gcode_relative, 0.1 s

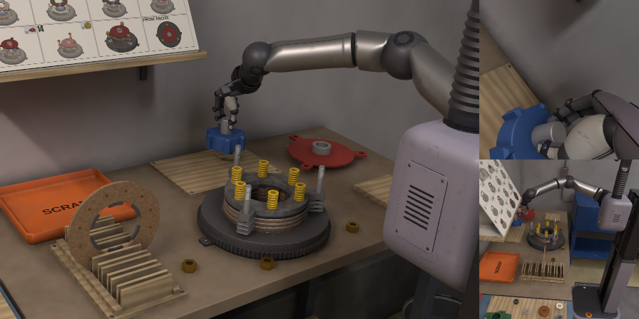R 698 -70 138, 0 -8 -100, 100 -1 0, 20, tips 14 22 104, 20 55 106, 5 55 105, -8 36 47. Base. Camera -399 767 676, 71 -57 -41, -60 -80 8

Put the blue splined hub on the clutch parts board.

G91 G1 X2.0 Y-0.6 Z-11.2 A0.0 B0.0 C0.0 S5.1
